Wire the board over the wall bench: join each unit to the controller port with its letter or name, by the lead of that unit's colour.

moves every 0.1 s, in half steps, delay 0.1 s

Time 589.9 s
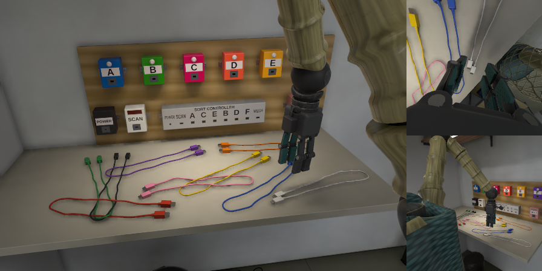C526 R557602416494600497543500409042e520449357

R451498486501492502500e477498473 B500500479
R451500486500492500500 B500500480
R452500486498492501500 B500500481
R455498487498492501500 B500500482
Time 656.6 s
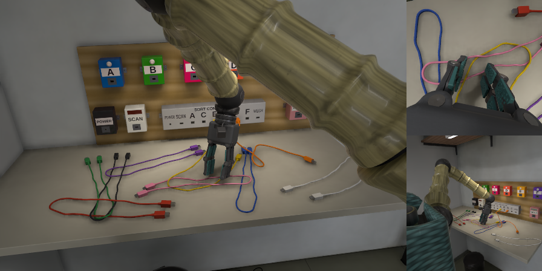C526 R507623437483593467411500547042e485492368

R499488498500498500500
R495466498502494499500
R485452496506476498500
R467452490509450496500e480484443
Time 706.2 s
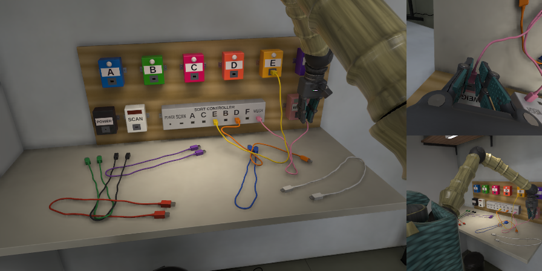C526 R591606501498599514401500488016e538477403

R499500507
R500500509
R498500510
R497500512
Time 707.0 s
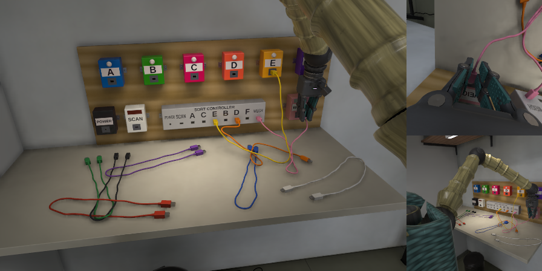C526 R591605502498599514401500488016e539481407

R498512536
R501514513500500500500
R500512509504500500500
hold
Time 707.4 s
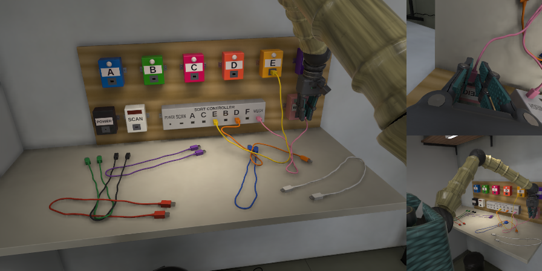C526 R591605503498599513401500487016e540484409

hold
hold
hold
R500496504504500500500
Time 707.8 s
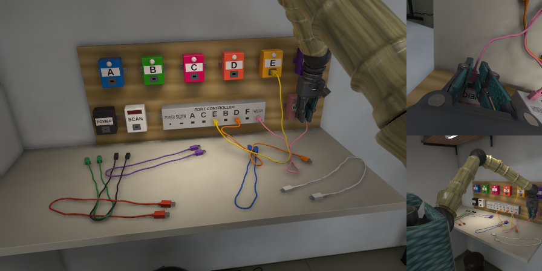C526 R591606503498599513401500487016e540483409

R501498502504500500500
hold
hold
R502500504
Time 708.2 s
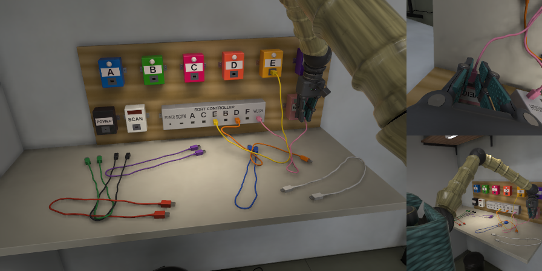C526 R591606504498599515401500487016e541482408

R502500510502502499500
R502500514504502498500
R501500517
R501500522
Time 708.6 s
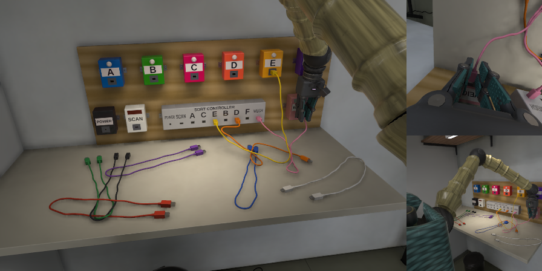C526 R590606504498599515401500487016e541483409

R501500523506500499500
R501500528
R501500523
hold
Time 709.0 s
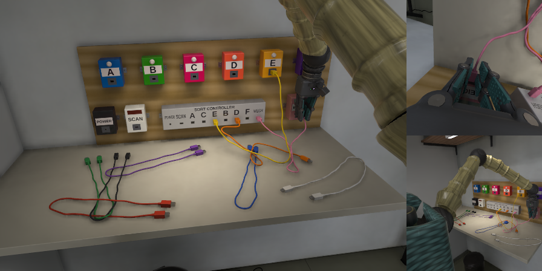C526 R590606505497599515401499487016e541484409

hold
R502500510506502499500
R503502497504502498500
R504502494
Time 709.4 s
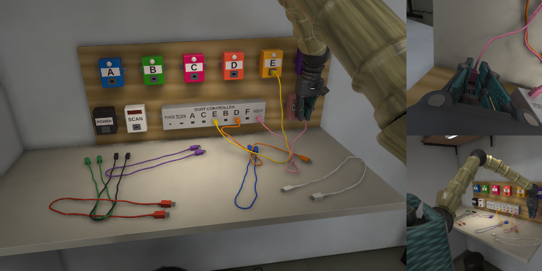C526 R590606505498599514401499487016e541484410

hold
hold
R501496497500500500500
hold
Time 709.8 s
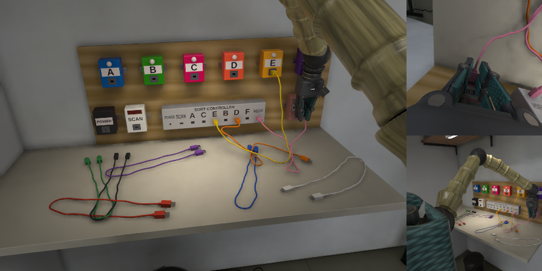C526 R590606505498599516401500487016e541482408

hold
hold
R500496496
hold
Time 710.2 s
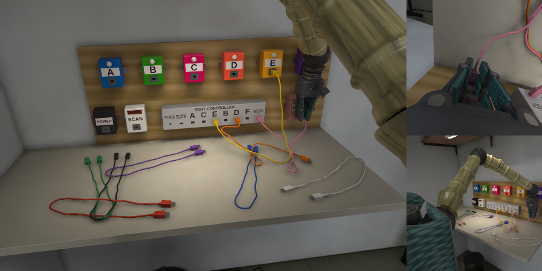C526 R590606505498599515401500487016e541481408

hold
hold
hold
hold
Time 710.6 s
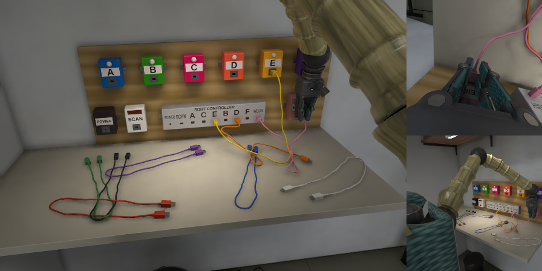C526 R590606505498599515401500487016e540480406

hold
hold
R499496494500500500526
hold
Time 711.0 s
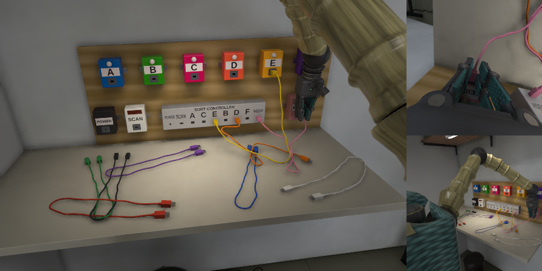C526 R590606505498599515401500487016e540479405

hold
R500498496
R500496496
R502482488502500499500
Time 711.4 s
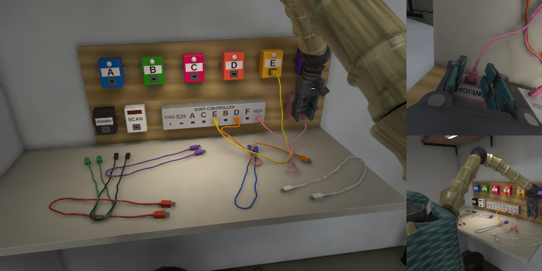C526 R590606505498599515401500487042e540479405

R505464482
R505448476
R503440471500502500500
R492436462499504498500
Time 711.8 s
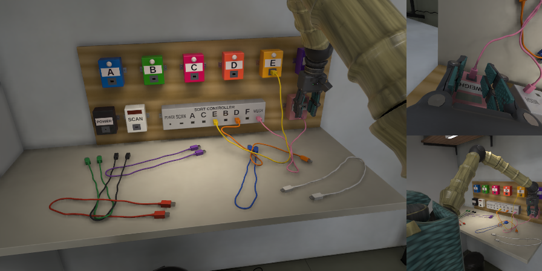C526 R591599503498599516401500487042e539474400

R481444447499508498500e468508492
R460464428500518500500e447512484
R441486408498528501500e431518476
R427498403496532500500e420526471
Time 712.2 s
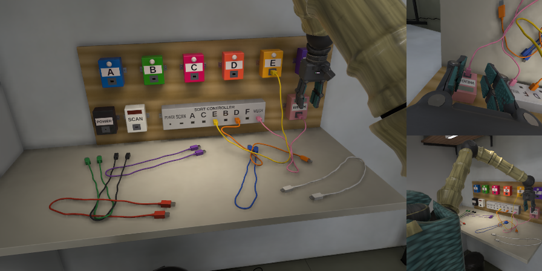C526 R585588489500599516400500498042e526466384

R419504409496534500500e415534469
R407512425496534502500e411544471
R397520442496534502500e408554474
R388526468494534501500e409562476
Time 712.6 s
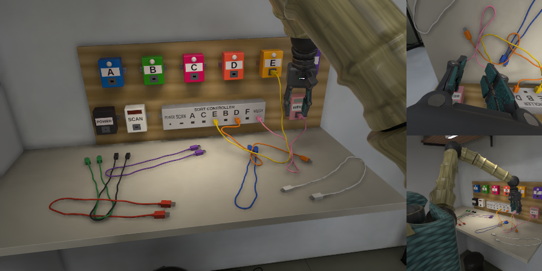C526 R570587471503599515402500520042e511468372

R384534489494534501500e415564474
R383540502494534502500e420562465
R380532495495532504500e425558458
R379516483497532503500e432556453
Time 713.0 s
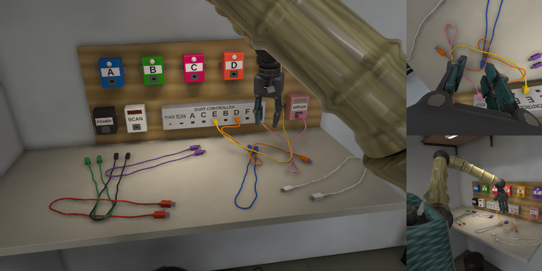C526 R545593465506599511410501544042e491480364

R378510479499532503500e440556456
R378510490499532503500e449560472
R381512506499534503500e457564492
R388516533499534503500e468568516
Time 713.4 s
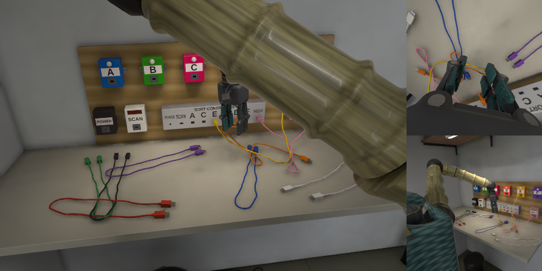C526 R519597463507599508424501565042e476492352

R394522561500534504500e478568536
R403526579498532505500e489564546
R413516575498530505500e498556551
R432500554502524504500
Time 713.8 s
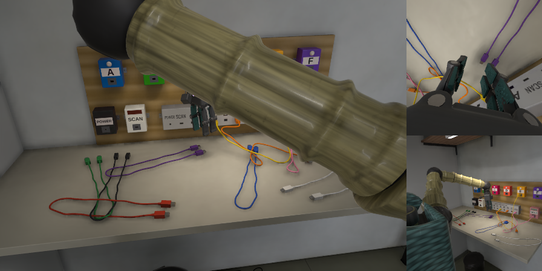C526 R493602475508600504445501583042e470510359

R455494532502516504500
R478492514502508504500
R494494502
hold
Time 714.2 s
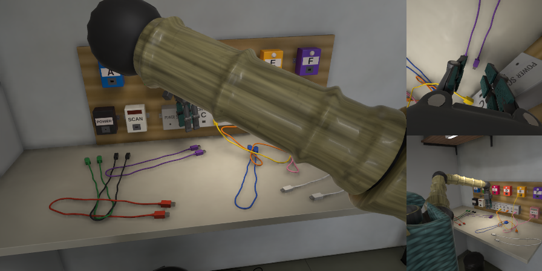C526 R484602482507600503454500589042e471513362

hold
R502504504500500500500
hold
R500506504500500500486
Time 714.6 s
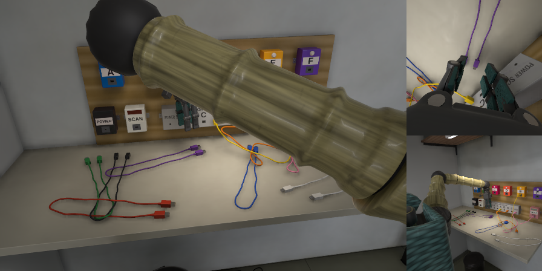C526 R484601481506600504454500589042e471513363

R498512501
R498528501500502500500
R498550505e497536519
R497566512500504500500e496544521
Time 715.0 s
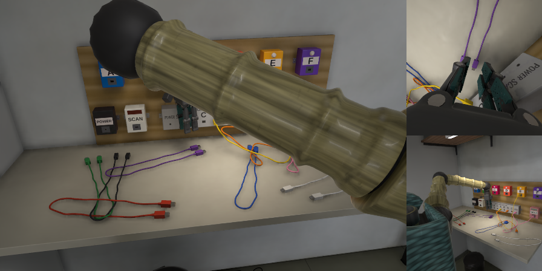C526 R484605482507600503455500589028e471515364

R497574514500504500500e496544521
R498564510e497540519
R499550503
R501538497
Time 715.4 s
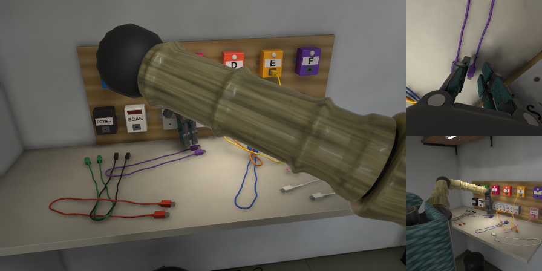C526 R483620485507600502457501590028e470525369

R500524496
R500514496
R501508497
hold
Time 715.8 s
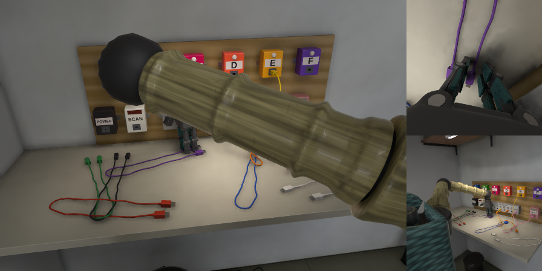C526 R483626485507600503457500590028e470528370

hold
R500508500500502500490
R500506500499502498490
R500506500501500497490
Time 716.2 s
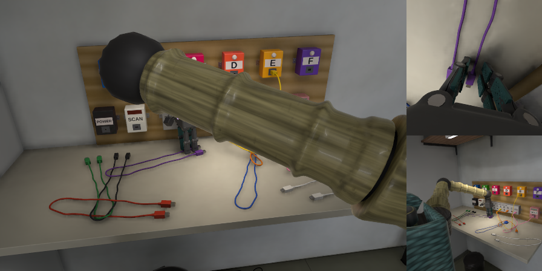C526 R483626485506600503457500590023e470528371

R500506500502500499482
hold
R502506499499500498500
R501496497
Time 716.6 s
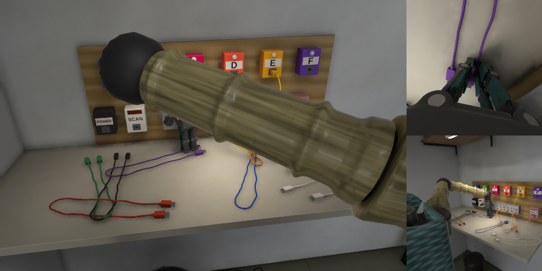C526 R483626485506600503457500590016e470528370

R503474492500502500500
R507456475500508500500e492474471
R515450448500520500500e483470451
R516458426502532499500e477472436
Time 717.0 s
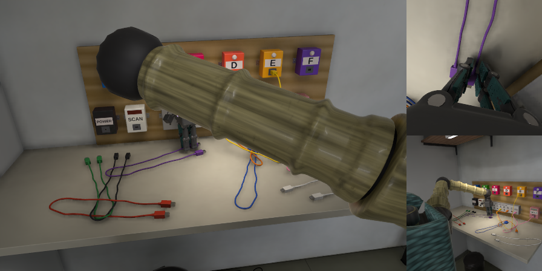C526 R484622483506600503460500591016e469525367

R515470415499538498500e475480432
R518480411499540498500e476490434
R522488414499540498500e478492433
R523494418497540499500e480492434
